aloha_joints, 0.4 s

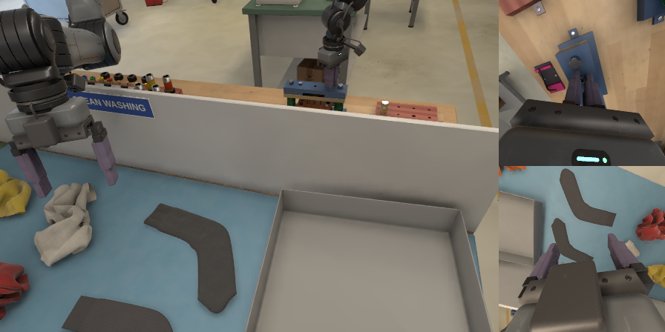R joints 25 -2 -1 92 -6 -103 7, 598 -221 386, 24 0 -97, 0 -100 0, 94. L joints 4 84 -95 118 2 -35 -60, 34 398 155, 0 0 -100, 51 -86 0, 11. Torso joints 784. Base. Camera 1017 15 727, -75 6 -66, 16 98 -9
[0.070, 1.458, -1.666, 2.067, 0.031, -0.607, -1.039, 0.12, 0.437, -0.027, -0.019, 1.601, -0.103, -1.794, 0.122, 1.00, 0.784, 0.000, 0.000, 0.000]

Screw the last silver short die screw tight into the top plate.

[0.087, 1.456, -1.679, 2.063, 0.024, -0.605, -1.977, 0.00, 0.437, -0.027, -0.018, 1.601, -0.103, -1.794, 0.122, 1.00, 0.784, 0.000, 0.000, 0.000]
